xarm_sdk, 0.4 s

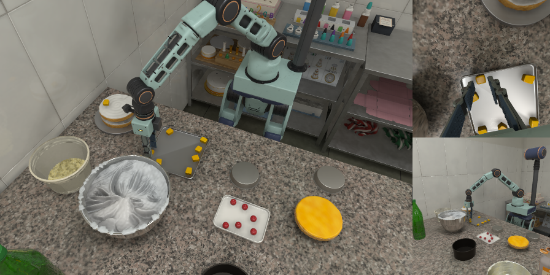R 527 -284 915, -1 0 -100, -99 -11 1, 36. Base. Camera 1096 137 1784, -61 -22 -76, -37 93 3
arm.set_servo_cartesian([526.7, -284.3, 915.1, 179.6, 0.1, -83.4])
arm.set_gripper_position(223)
base.move(0.0, 0.0, 0.0)

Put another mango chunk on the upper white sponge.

arm.set_servo_cartesian([526.4, -284.9, 899.4, 179.7, 0.1, -83.4])
base.move(0.0, 0.1, 0.0)
